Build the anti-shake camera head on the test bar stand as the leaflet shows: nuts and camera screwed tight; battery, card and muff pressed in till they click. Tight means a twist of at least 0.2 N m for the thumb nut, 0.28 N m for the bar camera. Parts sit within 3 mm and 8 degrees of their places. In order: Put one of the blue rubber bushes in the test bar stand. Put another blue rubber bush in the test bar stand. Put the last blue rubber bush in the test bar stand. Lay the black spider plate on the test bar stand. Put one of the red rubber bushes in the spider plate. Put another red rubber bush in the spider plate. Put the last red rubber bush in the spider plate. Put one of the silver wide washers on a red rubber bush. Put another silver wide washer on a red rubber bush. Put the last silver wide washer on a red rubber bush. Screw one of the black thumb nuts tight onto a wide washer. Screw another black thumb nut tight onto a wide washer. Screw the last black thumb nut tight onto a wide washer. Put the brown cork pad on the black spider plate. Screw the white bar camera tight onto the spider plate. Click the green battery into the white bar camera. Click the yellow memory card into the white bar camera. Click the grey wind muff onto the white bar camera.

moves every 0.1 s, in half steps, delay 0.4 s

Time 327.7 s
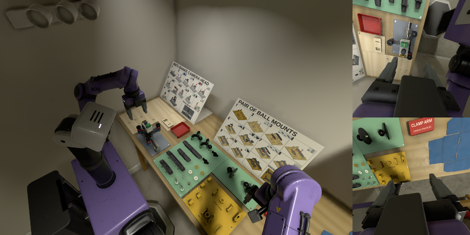C545 R565648288500600500561500421094e523630225 L448642400500600500421500438070e377623426

hold
hold
hold
hold
hold
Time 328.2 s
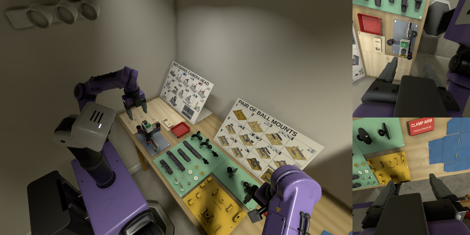C545 R565648288500600500561500421094e523630225 L448642400500600500421500438070e377623426

done
